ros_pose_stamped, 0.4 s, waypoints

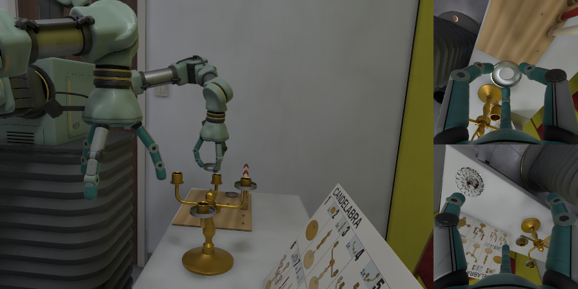R 329 -329 309, 0 0 -100, 0 100 0, 142, tips 0 -82 147, 71 41 147, -71 41 147. L 440 197 214, -6 14 -99, 54 84 8, 51, tips 0 34 146, 28 -16 146, -30 -17 146. Base. Camera 551 -845 464, -9 98 -17, 99 10 4
right_pose: {position: {x: 0.3289, y: -0.3289, z: 0.3087}, orientation: {x: 0.000, y: -1.000, z: 0.000, w: 0.001}}
right_gripper: {position: 0.1421}
right_thumb: {thumb_x: 0.0000, thumb_y: -0.0818, thumb_z: 0.1467}
right_index: {index_x: 0.0707, index_y: 0.0408, index_z: 0.1467}
right_middle: {middle_x: -0.0707, middle_y: 0.0408, middle_z: 0.1467}
left_pose: {position: {x: 0.4399, y: 0.1965, z: 0.2136}, orientation: {x: -0.281, y: -0.957, z: -0.057, w: 0.048}}
left_gripper: {position: 0.0513}
left_thumb: {thumb_x: 0.0000, thumb_y: 0.0342, thumb_z: 0.1462}
left_index: {index_x: 0.0277, index_y: -0.0162, index_z: 0.1464}
left_middle: {middle_x: -0.0302, middle_y: -0.0170, middle_z: 0.1461}
base: {forward: 0.0000, left: 0.0000, turn_left: 0.000}

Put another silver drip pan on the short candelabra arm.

right_pose: {position: {x: 0.3288, y: -0.3295, z: 0.3086}, orientation: {x: 0.000, y: -1.000, z: 0.000, w: 0.001}}
left_pose: {position: {x: 0.3996, y: 0.0480, z: 0.2768}, orientation: {x: -0.306, y: -0.944, z: -0.093, w: 0.080}}
left_gripper: {position: 0.0364}
left_thumb: {thumb_x: 0.0000, thumb_y: 0.0258, thumb_z: 0.1435}
left_index: {index_x: 0.0183, index_y: -0.0103, index_z: 0.1431}
left_middle: {middle_x: -0.0197, middle_y: -0.0097, middle_z: 0.1430}
base: {forward: 0.0001, left: -0.0001, turn_left: 0.000}
